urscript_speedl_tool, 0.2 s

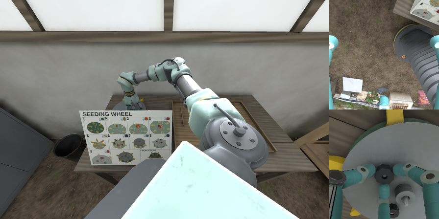R -206 559 523, 0 100 0, -99 0 16, 32, tips 0 -24 146, 21 12 146, -20 12 147. L -482 239 75, 0 100 0, 64 0 77, 142, tips 0 82 147, 71 -41 147, -71 -41 147. Base. Head -50 46. Camera 1448, 0 72 69, 100 0 0

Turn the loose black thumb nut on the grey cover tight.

speedl(in_tool([0.003, -0.002, -0.010, 0.00, 0.01, -2.21]), a=5) # right
rq_move(198) # right
set_thumb([0.000, 0.000, 0.000]) # right
set_index([0.000, 0.000, 0.000]) # right
set_middle([0.000, 0.000, 0.000]) # right
speedl(in_tool([0.000, 0.000, 0.000, 0.00, 0.00, 0.00]), a=5) # left
rq_move(0) # left
set_thumb([0.000, 0.000, 0.000]) # left
set_index([0.000, 0.000, 0.000]) # left
set_middle([0.000, 0.000, 0.000]) # left
set_base([0.000, 0.000, 0.00])
set_head([0.00, 0.00])
